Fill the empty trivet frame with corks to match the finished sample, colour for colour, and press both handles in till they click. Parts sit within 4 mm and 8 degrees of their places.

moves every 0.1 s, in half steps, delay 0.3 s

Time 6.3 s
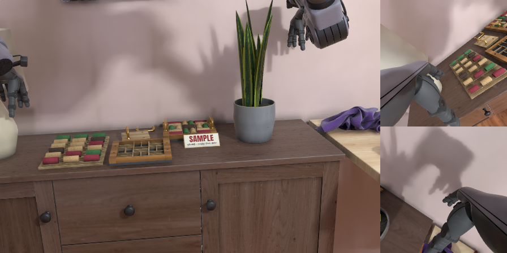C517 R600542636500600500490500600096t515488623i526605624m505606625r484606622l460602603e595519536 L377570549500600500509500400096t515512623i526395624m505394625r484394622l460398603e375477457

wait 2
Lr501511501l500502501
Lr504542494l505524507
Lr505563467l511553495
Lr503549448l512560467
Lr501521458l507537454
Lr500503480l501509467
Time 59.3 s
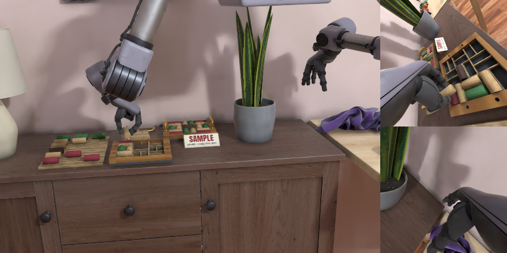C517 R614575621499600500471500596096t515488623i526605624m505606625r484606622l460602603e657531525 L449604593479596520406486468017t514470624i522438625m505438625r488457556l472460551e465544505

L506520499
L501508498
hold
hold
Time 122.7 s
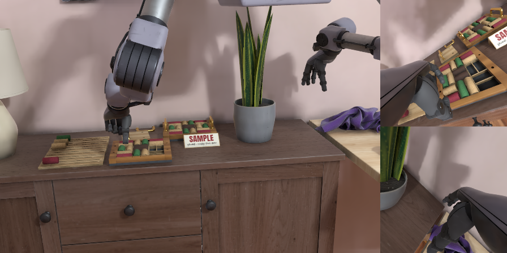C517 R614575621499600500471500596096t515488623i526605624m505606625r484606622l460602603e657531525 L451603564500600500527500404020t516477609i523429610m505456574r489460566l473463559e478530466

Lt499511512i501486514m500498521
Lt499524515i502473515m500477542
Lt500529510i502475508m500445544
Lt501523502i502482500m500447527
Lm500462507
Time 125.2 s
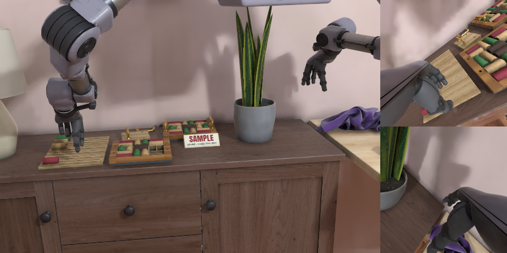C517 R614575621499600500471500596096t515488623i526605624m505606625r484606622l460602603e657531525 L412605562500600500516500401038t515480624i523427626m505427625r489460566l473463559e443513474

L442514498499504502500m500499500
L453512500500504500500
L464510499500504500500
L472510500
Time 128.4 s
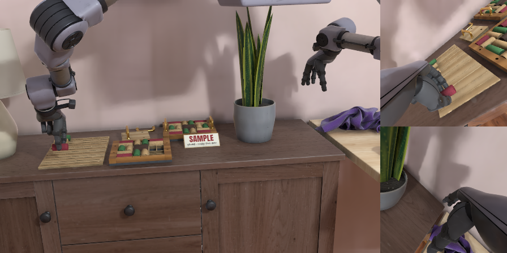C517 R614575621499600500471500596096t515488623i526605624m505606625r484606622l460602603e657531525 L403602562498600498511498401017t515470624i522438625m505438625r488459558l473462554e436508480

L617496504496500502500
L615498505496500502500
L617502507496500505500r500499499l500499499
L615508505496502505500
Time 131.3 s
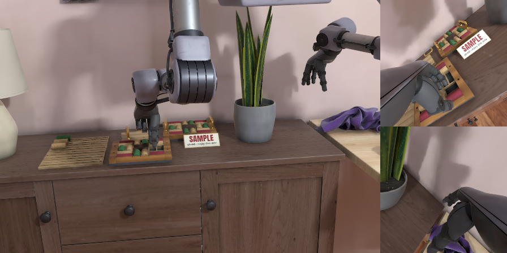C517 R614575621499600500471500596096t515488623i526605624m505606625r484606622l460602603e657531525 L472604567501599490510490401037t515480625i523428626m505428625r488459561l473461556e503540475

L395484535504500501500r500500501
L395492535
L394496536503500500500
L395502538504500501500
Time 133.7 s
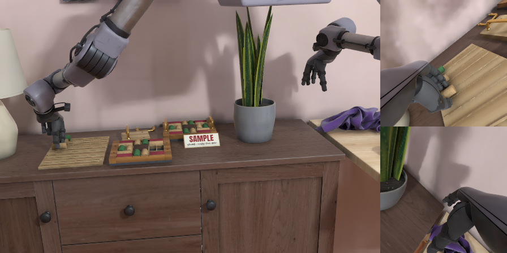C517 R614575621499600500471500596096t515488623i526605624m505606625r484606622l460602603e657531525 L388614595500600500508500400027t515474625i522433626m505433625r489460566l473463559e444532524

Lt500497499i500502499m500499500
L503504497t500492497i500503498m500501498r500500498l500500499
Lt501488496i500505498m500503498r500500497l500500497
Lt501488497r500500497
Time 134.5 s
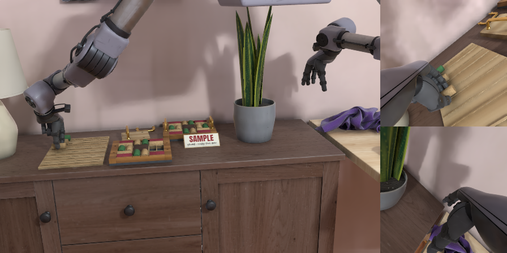C517 R614575621499600500471500596096t515488623i526605624m505606625r484606622l460602603e657531525 L388614595500600500508500400017t515469624i522438626m505438625r489460563l473463556e444532524

L515452494
L544446488496500502500r500499497l500499498
L575450479495500503500
L600462474493498502500
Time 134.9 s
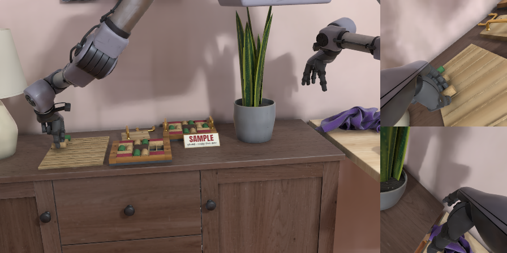C517 R614575621499600500471500596096t515488623i526605624m505606625r484606622l460602603e657531525 L388612595500600500508500400016t515470624i522438626m505438625r489460560l473462554e444532522

L604472472493498502500r500499499l500499499
L606482474493500502500
L606488474493500502500
L605494471493500502500
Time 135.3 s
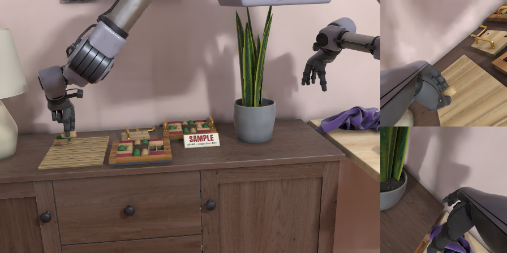C517 R614575621499600500471500596096t515488623i526605624m505606625r484606622l460602603e657531525 L401602591497600496509496400016t515470624i522438626m505438624r488459557l473461552e445531503

L607496472493500502500
L604500472493500502500
L607504472493500502500
L605510471493500502500
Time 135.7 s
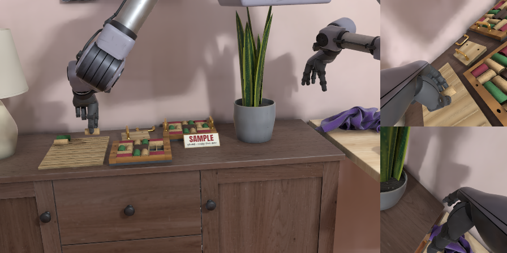C517 R614575621499600500471500596096t515488623i526605624m505606625r484606622l460602603e657531525 L423599586495599491510492401016t515470624i522438626m505438624r488458556l472461551e455534491

L604512472493500502500
L604516472493500502500
L601522475492500504500
L599532476493500505500
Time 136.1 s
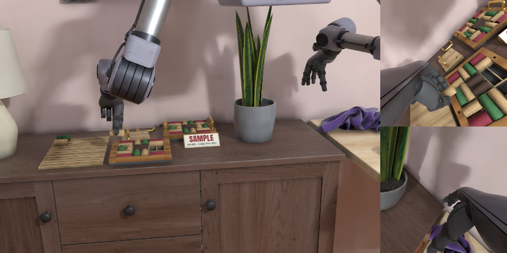C517 R614575621499600500471500596096t515488623i526605624m505606625r484606622l460602603e657531525 L445599580493599487510488401016t515470624i522438626m505438624r488458556l472461551e474542486

L590538476495500503500
L562542482496500502500
L530540492497500500500
L510526498t502489497r500499500l500499499
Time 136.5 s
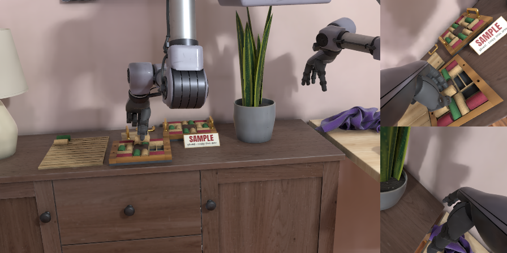C517 R614575621499600500471500596096t515488623i526605624m505606625r484606622l460602603e657531525 L466604575490598482511483402016t515470624i522438626m505438624r488458556l472461551e505546487

hold
hold
hold
hold
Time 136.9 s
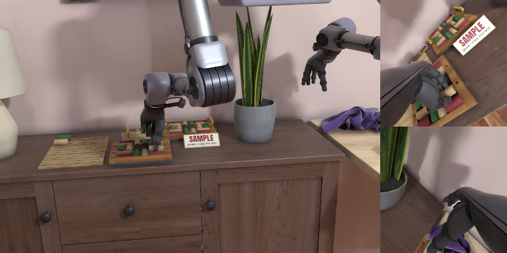C517 R614575621499600500471500596096t515488623i526605624m505606625r484606622l460602603e657531525 L474611573490597480511481402016t515470624i522438626m505438624r488458556l472460551e517545489

L503502500498502499500t502492498i500505499m500504499
L504504501498502496500t501497499i500502499m500501499
L502504501501502490500t500501500i500500499m500499500
L498504499502500486500i500499500
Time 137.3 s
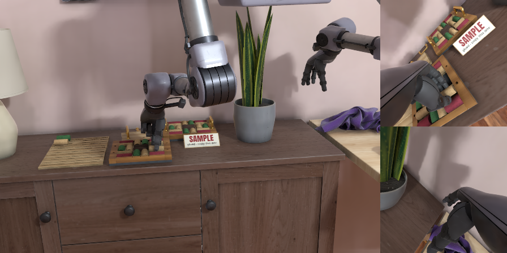C517 R614575621499600500471500596096t515488623i526605624m505606625r484606622l460602603e657531525 L474611572490597480511481402016t515470624i522438626m505438624r488457556l472460551e517545489

L497506497501500483500t501501500m500499500
L498506499502500486500i500499500m500499500
L498504499t501503500i500498500m500497500
L500498497t500507500i501493500m500494500r500501502l500501502
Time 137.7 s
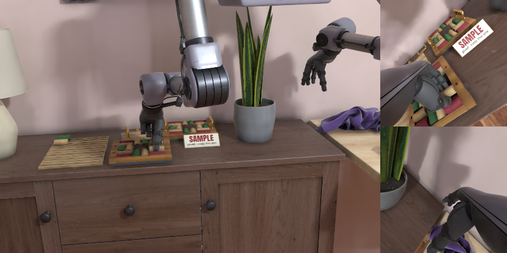C517 R614575621499600500471500596096t515488623i526605624m505606625r484606622l460602603e657531525 L475611573496598480509481402019t514471624i522437626m505437625r488457556l472460551e514546488

L497476500t500511501i501492500m500492501r500502506l500501504
L488452505t500511501r500503507l500501504
L462440520503500503500t500503500m500497500r500502506l500501505
L435444534505500504500t500498500r500501504l500501504
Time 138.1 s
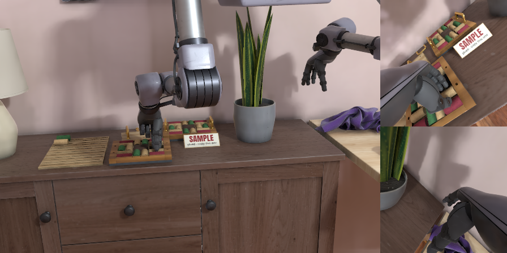C517 R614575621499600500471500596096t515488623i526605624m505606625r484606622l460602603e657531525 L475611573501598481507480402028t515475624i522432626m505432625r488458557l472460552e509546487

L416454544505500507500l500501504
L412466546505500507500
L411476548506500508500r500500501
L406484549506500508500
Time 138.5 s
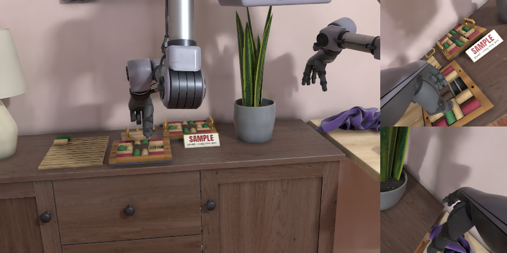C517 R614575621499600500471500596096t515488623i526605624m505606625r484606622l460602603e657531525 L465600577499598483508483402037t515480625i523428626m505428625r489460565l473462558e500546487

L405490551506500508500
L406494549506500505500
L406498549505500507500
L408500548505500507500
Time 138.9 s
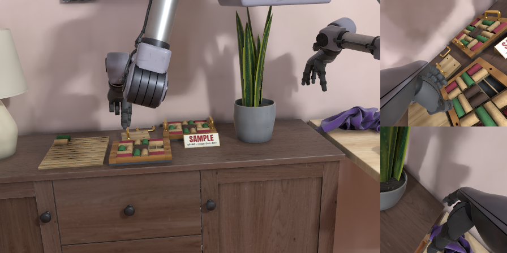C517 R614575621498600500471500596096t515488623i526605624m505606625r484606622l460602603e657531525 L446595587494599486509487401036t515479625i523428626m505428625r489460566l473462559e478545492

L409506549506500508500
L408510548506500508500
L408514548506500508500
L409518549506500508500
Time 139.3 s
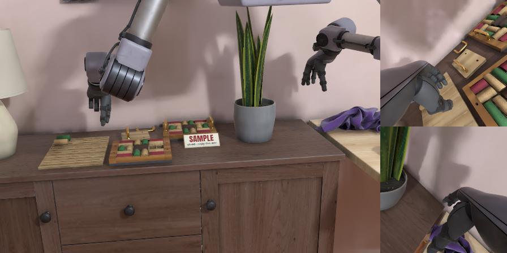C517 R614575621499600500471500596096t515488623i526605624m505606625r484606622l460602603e657531525 L426595597490599490509490401036t515479625i523428626m505428625r489460566l473462559e463542502

L411524548506500508500
L411532548506500508500
L416542544505500509500
L427548541504500508500
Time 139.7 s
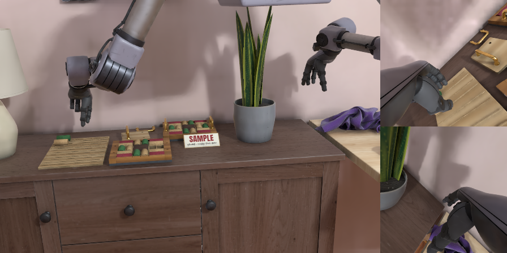C517 R614575621499600500471500596096t515488623i526605624m505606625r484606622l460602603e657531525 L406598607485599494509495401036t515479625i523428626m505428625r489460566l473462559e456540515

L446546530503500505500
L468536520503500505500
L485524508
hold
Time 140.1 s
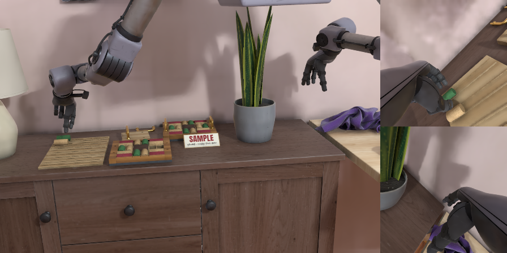C517 R614575621499600500471500596096t515488623i526605624m505606625r484606622l460602603e657531524 L389606616481598497510499400036t515479625i523428626m505428625r489460566l473462559e452536534

hold
hold
L500516500t500496500i500504500m500503501
L500528497t500494500i499506500m500504501
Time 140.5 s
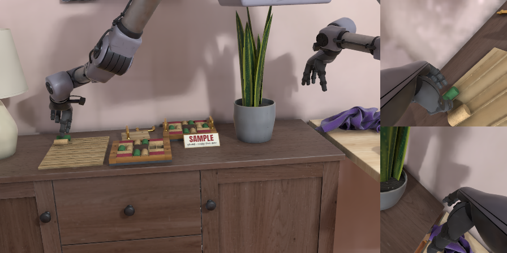C517 R614575621499600500471500596096t515488623i526605624m505606625r484606622l460602603e657531525 L386610617479598498510500400036t515479625i523428626m505428625r489460566l473462559e452534543

L500526497t500494500i499506500m500505500
L498516499t500495500i499506500m500506500
Lt500495500i499506500m500506500
Lt500495500i499506500m500506500
